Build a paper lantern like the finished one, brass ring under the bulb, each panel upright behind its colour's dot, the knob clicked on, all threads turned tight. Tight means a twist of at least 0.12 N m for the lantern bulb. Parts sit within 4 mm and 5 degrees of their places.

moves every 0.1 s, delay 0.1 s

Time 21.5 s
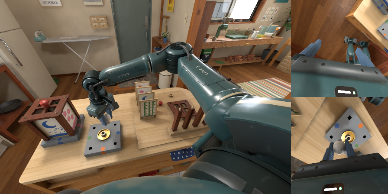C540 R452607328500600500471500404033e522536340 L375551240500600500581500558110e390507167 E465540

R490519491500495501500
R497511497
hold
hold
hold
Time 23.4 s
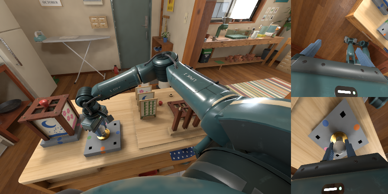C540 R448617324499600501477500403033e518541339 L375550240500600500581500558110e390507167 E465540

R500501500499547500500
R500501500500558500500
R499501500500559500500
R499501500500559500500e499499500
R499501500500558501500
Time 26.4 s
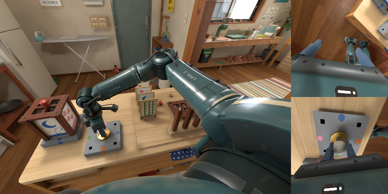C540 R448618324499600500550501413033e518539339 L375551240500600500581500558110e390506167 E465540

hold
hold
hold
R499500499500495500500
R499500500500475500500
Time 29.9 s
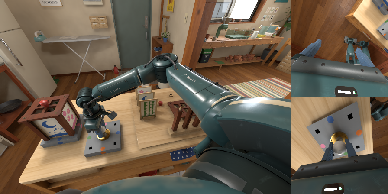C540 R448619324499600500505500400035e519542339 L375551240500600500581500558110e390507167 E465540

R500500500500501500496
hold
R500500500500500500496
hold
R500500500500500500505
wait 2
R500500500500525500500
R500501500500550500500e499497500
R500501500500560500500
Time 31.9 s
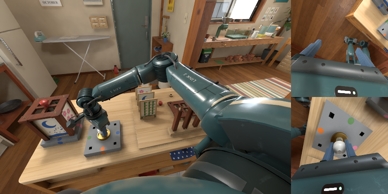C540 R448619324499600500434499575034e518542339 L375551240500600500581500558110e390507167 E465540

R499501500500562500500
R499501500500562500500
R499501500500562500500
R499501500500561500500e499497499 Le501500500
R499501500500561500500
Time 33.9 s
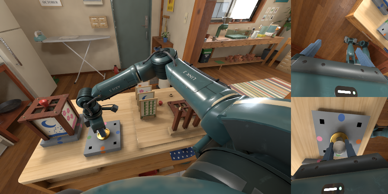C540 R448618324499600500549500413042e517538339 L375550240500600500581500558110e390506167 E465540

hold
R500500500500496500500
R500500500500475500500
R500500500500453500500
R500500500500441500500
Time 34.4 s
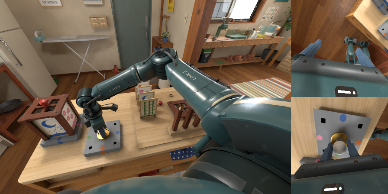C540 R448618324499600500569501427044e518539339 L375550240500600500581500558110e390506167 E465540

R500500500500439500500
R500500500500438500500
R500500500500439500500e500500500
R500500500500439500500
R500500500500439501500
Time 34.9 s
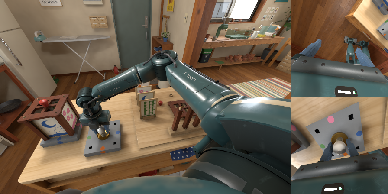C540 R448619324500600500596500529044e518540339 L375550240500600500581500558110e390506167 E465540

R500501500500438501500
R500500500500438500500
R500500500500438500500e500499500
R500500500500439500500
R500500500500439500500
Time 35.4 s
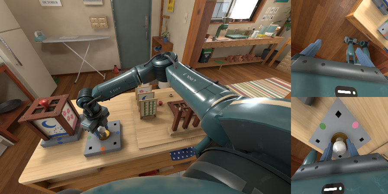C540 R448619324499600500516500599044e518541339 L375551240500600500581500558110e390507167 E465540

R500500500500439500500
R500500500500439500500
R500500500500438500500
R500500500500438500500
R500500500500438500500e500498501
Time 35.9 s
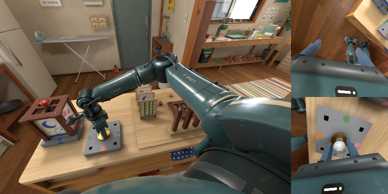C540 R448619324500600500418499558044e518542339 L375551240500600500581500558110e390507167 E465540

R500500500500439500500
R500500500500439500500
R500500500500439500500
R500500500500439500500
R500500500500438500500
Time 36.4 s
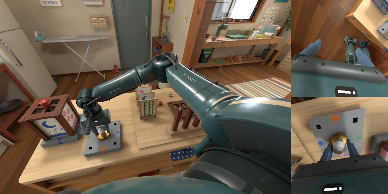C540 R448619324499600500412500453044e518542339 L375551240500600500581500558110e390507167 E465540

R500500500499438500500
R500500500500439500500e499498500
R500500500500443500496
R500500500500463500500
R500500500500486500496
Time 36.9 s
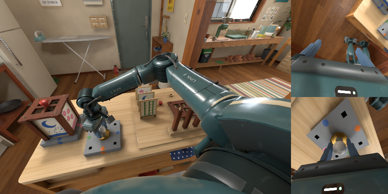C540 R448619324499600500498500400040e519542339 L375550240500600500581500558110e390506167 E465540

R500500500500498500496
R500500500
R500500500500500500496
hold
R500500500500501500496
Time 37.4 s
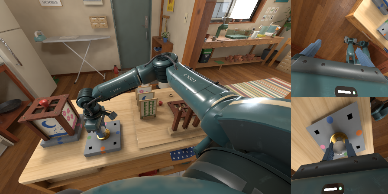C540 R448619324499600500504500400034e519542339 L375550240500600500581500558110e390506167 E465540

hold
R500500500500500500496
hold
hold
R500500500500525500500
R500500500500549500500
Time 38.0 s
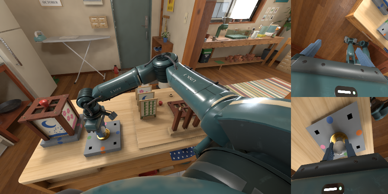C540 R448619324499600500500500400033e519542339 L375550240500600500581500558110e390506167 E465540

R500500500500560500500
R500500500500561500500e499497500
R500500500500562500500
R500500500500561500500
R500500500500561500500
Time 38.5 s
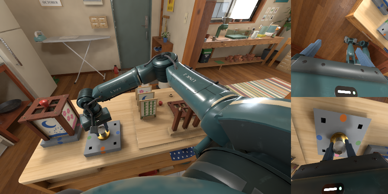C540 R448619324499600500411499454033e518542339 L375551240500600500581500558110e390506167 E465540

R500500500500561500500
R500500500500561500500
R500500500500562500500e499498500
R500500500500562500500
R500500500500561500500
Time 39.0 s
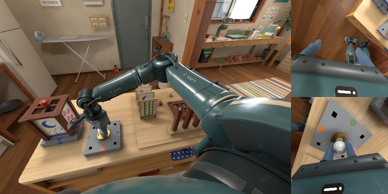C540 R448619324499600500426499567033e518542339 L375551240500600500581500558110e390506167 E465540

R500500500499562500500e499499501
R500500500499562500500
R500500500500561500500
R500500500500561500500
R500500500500561500500e499496499
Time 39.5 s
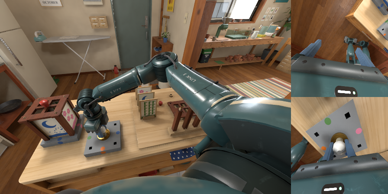C540 R448620324499600500528500596033e518542339 L375551240500600500581500558110e390507167 E465540

R500500500500561500500
R500500500499562500500
R500500500499562500500
R500500500500562500500
R500500500500562500500
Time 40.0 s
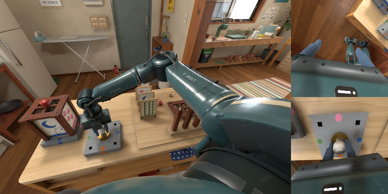C540 R448620324499600500599501517033e518541339 L375551240500600500581500558110e390507167 E465540

R500500500500562500500e497498499
R500500500500561500500
R500500500500561500500
R500500500500557500500
R500500500500536500500
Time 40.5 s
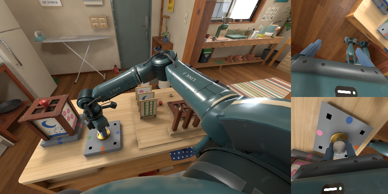C540 R448620324499600500560501420033e518540339 L375551240500600500581500558110e390506167 E465540

R500500500500514500500
hold
hold
R500500500500500500510
hold
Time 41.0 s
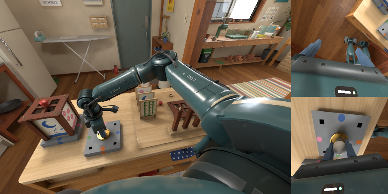C540 R448620324499600500550501413039e518540339 L375551240500600500581500558110e390506167 E465540

hold
hold
R500500500500496500500
R500500500500477500500
R500500500500457500500e500500500
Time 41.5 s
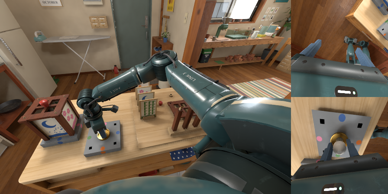C540 R448620324499600500561501421043e518540339 L375551240500600500581500558110e390506167 E465540

R500500500500447500500
R500500500500445500500
R500500500500445500500
R500500500500445500500
R500500500500444500500e498499499
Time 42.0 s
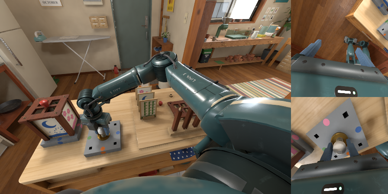C540 R448620324499600500600501507043e518541339 L375551240500600500581500558110e390507167 E465540

R500500500500445500500
R500500500500445500500
R500500500500444500500
R500500500500444500500
R500500500500448500496
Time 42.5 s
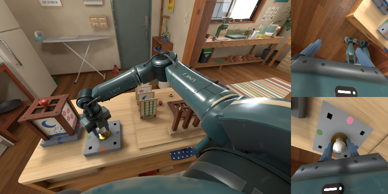C540 R448619324500600500547500588043e518541339 L375550240500600500581500558110e390506167 E465540

R500500500500467500500
R500500500500487500496
R500500500500498500496
R500500500500500500496
R500500500500501500496
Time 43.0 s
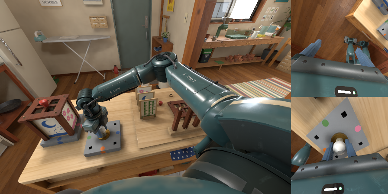C540 R448619324500600500519500598034e518541339 L375550240500600500581500558110e390506167 E465540

R500500500500501500496
hold
R500500500500500500496
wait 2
R500500500500524500500e500497500
R500500500500547500500
R500500500500558500500
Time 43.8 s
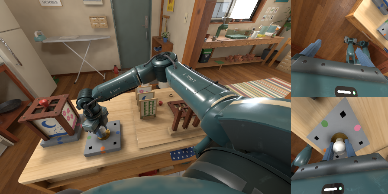C540 R448620324500600500541500591034e518541339 L375551240500600500581500558110e390506167 E465540

R500500500500559500500
R500500500500559500500e499496499
R500500500500558500500
R500500500500549500500
R500500500500541500500
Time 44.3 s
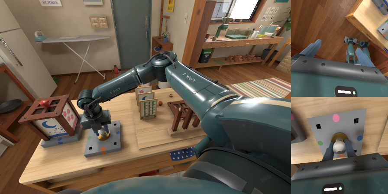C540 R448620324499600500599501510034e518541339 L375551240500600500581500558110e390507167 E465540

R500500500500537500500
R500500500500537500500
R500500500500537500500
R500500500500534500500
R500500500500522500500
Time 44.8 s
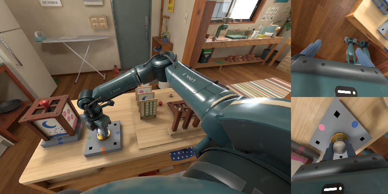C540 R448620324499600500585501447034e518541339 L375551240500600500581500558110e390507167 E465540

hold
hold
R500500500500501500500
hold
R500500500500501500513
hold
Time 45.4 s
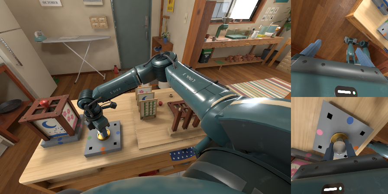C540 R448620324499600500577501436036e518541339 L375551240500600500581500558110e390507167 E465540

hold
hold
R500498500
R500488500
R500474500
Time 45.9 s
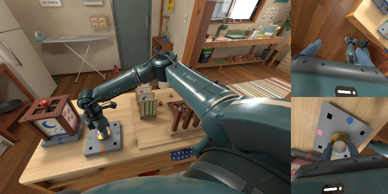C540 R448619324499600500577501436047e518540339 L375551240500600500581500558110e390507167 E465540

R501458501
R505448501500498500500
R518449502500495500500e521469502
R533456502500492499495e534472504
R549466503500487499500
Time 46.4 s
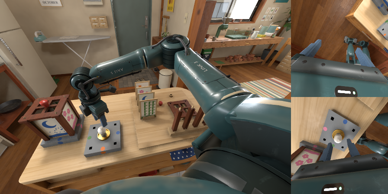C540 R455594325499600500581501441042e528526340 L375551240500600500581500558110e390507167 E465540

R559474503499483500497
R564480502499480500500
R566482502500477499500
R566483503500476499500
R567485504500477499500
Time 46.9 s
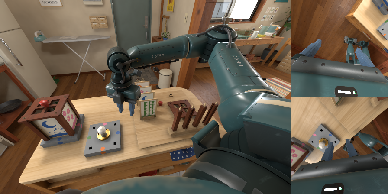C540 R488583326499600500597501474039e562524340 L375551240500600500581500558110e390507167 E465540

R568488506499478499500
R567490507499479499500
R567493508500481499500
R566497509500483499500
R559500508500486499500
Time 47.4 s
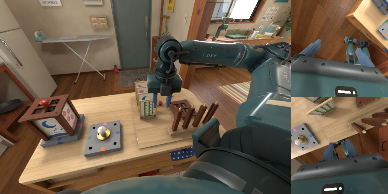C540 R523578330499600500600501510039e597535323 L375551240500600500581499558110e390507167 E465540

R548503506500489499500
R531507504500493499500
R516511503
R507509502499499499500
hold
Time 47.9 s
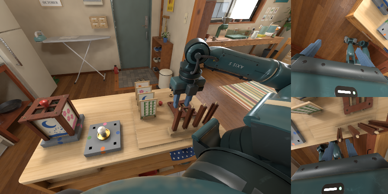C540 R538581332500600500598500521039e608542311 L375551240500600500581500558110e390507167 E465540

R500500500
hold
R499502500501500500497
R499512500
R500524500500501500496
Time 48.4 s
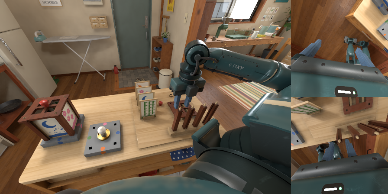C540 R538583332500600500598500521036e608542311 L375551240500600500581500558110e390507167 E465540

R500532500
R500535500
R500531500
R501524500
R501514500
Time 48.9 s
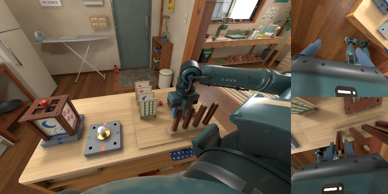C540 R538599332500600500598500520032e609543309 L375551240500600500581500558110e390507167 E465540

hold
hold
R499499500500500500483
hold
hold
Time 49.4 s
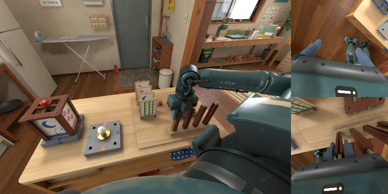C540 R538601332500600500598500520020e609543309 L375551240500600500581500558110e390507167 E465540

hold
hold
R500500500500500500493
R500500500500500500504
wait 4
R500488500
R500475500
R496463499
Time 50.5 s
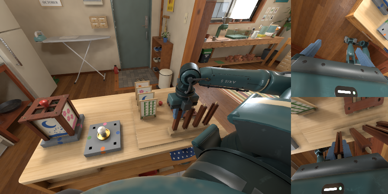C540 R538596332500600500598500520020e609543309 L375551240500600500581500558110e390507167 E465540

R490458498
R475463494
R460474490e469479535
R447486487500500500500e458470541
R441494486
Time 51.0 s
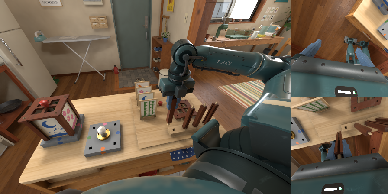C540 R525580329500600500598500520020e601538319 L375551240500600500581500558110e390506167 E465540

R438500485
R436503485
R436504484
R436504484
R436505484500499502500e431488511
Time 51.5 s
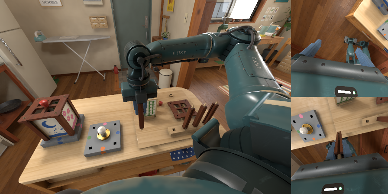C540 R489580320501600500598499520020e561522340 L375551240500600500581500558110e390506167 E465540

R436506485e433492505
R437508486e434497500
R437511486e435502495
R438516486
R440518487
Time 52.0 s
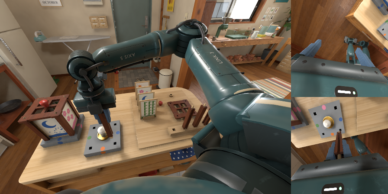C540 R459584313500600500598500521020e532520340 L375551240500600500581500558110e390506167 E465540

R449517490
R459516492
R473515495
R486514498
R495509500
